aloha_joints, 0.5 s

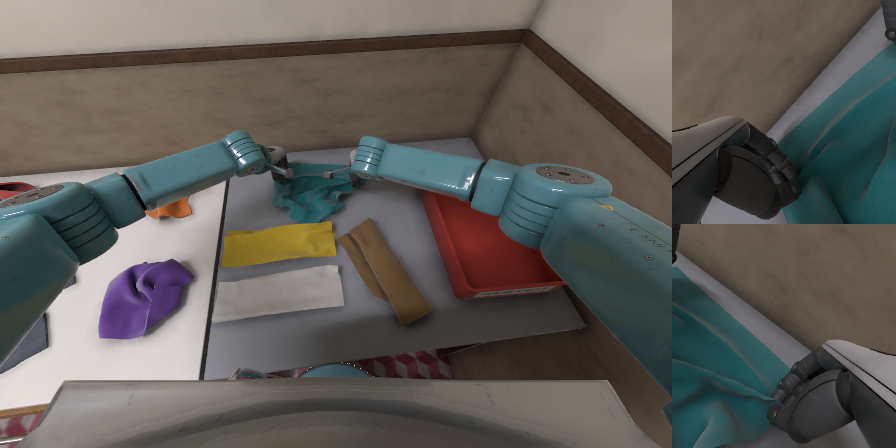R joints 73 12 -91 65 32 -57 75, 628 -52 14, 4 4 -100, 100 -5 3, 2, tips 16 41 122, 21 57 123, 4 59 124. L joints 69 27 -81 70 36 -49 55, 638 150 15, 3 -4 -100, -100 8 -3, 1, tips 17 -42 122, 21 -56 124, 4 -59 124. Torso joints 293. Base. Head 0 57. Camera 143 0 554, 54 0 -84, 0 -100 0
[1.200, 0.464, -1.414, 1.228, 0.636, -0.847, 0.965, 0.01, 0.017, -0.042, 0.122, 0.021, -0.056, 0.124, 0.004, -0.059, 0.124, 1.281, 0.206, -1.580, 1.127, 0.559, -0.993, 1.317, 0.02, 0.016, 0.041, 0.122, 0.021, 0.057, 0.123, 0.004, 0.059, 0.124, 0.293, 0.000, 0.000, 0.000, -0.001, 1.000]

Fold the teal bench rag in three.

[1.229, 0.485, -1.409, 1.275, 0.660, -0.887, 0.961, 0.00, 0.016, -0.044, 0.121, 0.021, -0.054, 0.124, 0.004, -0.059, 0.124, 1.306, 0.227, -1.562, 1.179, 0.578, -1.035, 1.306, 0.01, 0.016, 0.043, 0.121, 0.021, 0.054, 0.123, 0.004, 0.058, 0.124, 0.293, 0.000, 0.000, 0.000, 0.000, 0.999]
